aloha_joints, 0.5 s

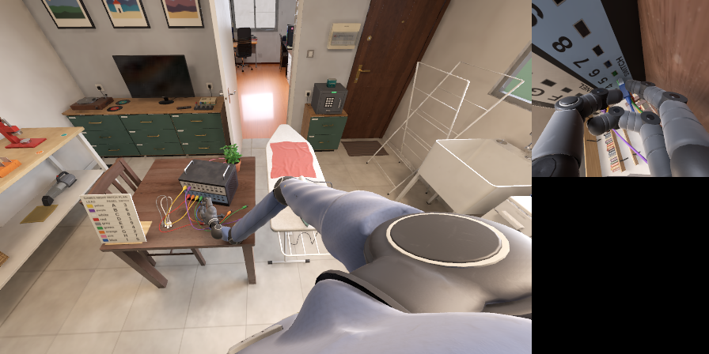R joints 54 20 -123 64 61 -48 -69, 957 -117 821, 99 0 -10, -9 56 -82, 0, tips 0 -7 166, 15 17 176, -15 -25 119. Torso joints 917. Base. Camera 127 -50 1737, 61 -39 -69, -54 -84 0
[0.942, 0.343, -2.155, 1.112, 1.058, -0.844, -1.212, 0.00, 0.000, -0.007, 0.166, 0.015, 0.017, 0.176, -0.015, -0.025, 0.119, 0.917, 0.000, 0.000, 0.000]

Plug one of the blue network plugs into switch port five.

[0.934, 0.337, -2.153, 1.094, 1.071, -0.833, -1.211, 0.00, 0.000, 0.003, 0.159, 0.015, 0.000, 0.169, -0.015, -0.025, 0.119, 0.916, 0.000, 0.000, 0.000]
